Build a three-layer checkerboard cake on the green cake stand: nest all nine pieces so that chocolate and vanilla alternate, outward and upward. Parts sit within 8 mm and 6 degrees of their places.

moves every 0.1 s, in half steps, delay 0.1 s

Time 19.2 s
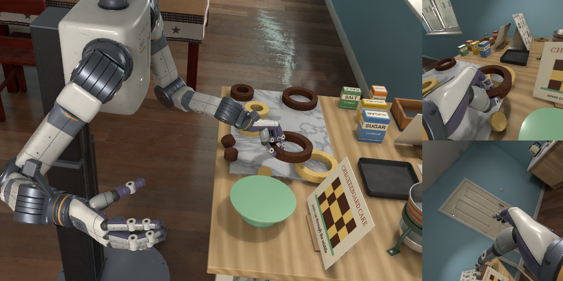C536 R484650400593482533533498406096t515488623i521606624m504606625r487607622l472604602e397704468 L573729548546583469424518438009t516470624i516437625m506456563r490458556l478458551e483718612

L443492397500522500500e495506453
L442496395500520500500e493506451
L443500397502520499500e492504450
L443502399500520497500e491502448
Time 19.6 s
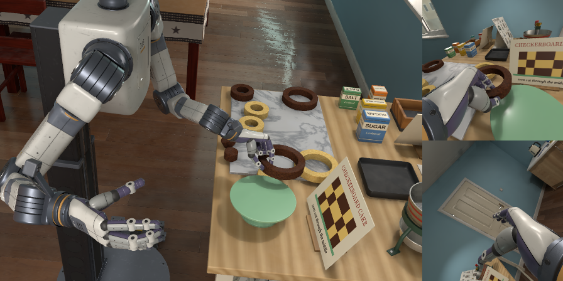C536 R484650400593482533533498406096t515488623i521606624m504606625r487607622l472604602e397704468 L561727527541583463416519450009t516470624i516437625m506456563r490458556l478458551e482719602

L441508398500520497500e491500448
L450510411500516500500t499489497r500499499e500496456
L464510434500510500500e515492472
L479506463500506500500e524492488
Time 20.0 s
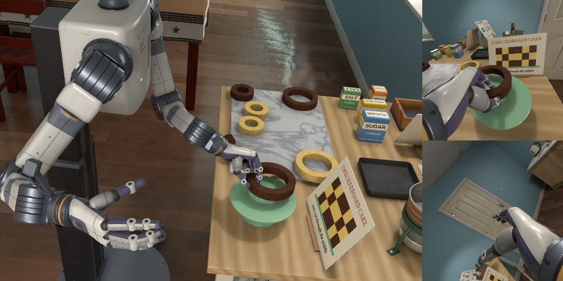C536 R484650400593482533533498406096t515488623i521606624m504606625r487607622l472604602e397704468 L550729506537583458410520461009t516470624i516437625m506456563r490458556l478458551e481719592

L490504482e523494499
L495502494e517494502
hold
hold
